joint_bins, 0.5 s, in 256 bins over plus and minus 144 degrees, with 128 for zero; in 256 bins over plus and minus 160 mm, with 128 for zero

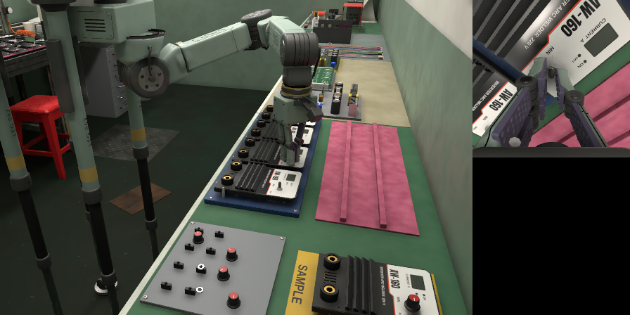R joints -47 104 83 117 74 90 -23, 642 -95 853, 0 0 -100, 73 68 0, 10. Torso joints 578. Base. Camera 735 -927 1264, -24 86 -45, 96 26 0

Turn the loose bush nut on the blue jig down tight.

129 124 126 129 130 131 163 15 129 128 128 128
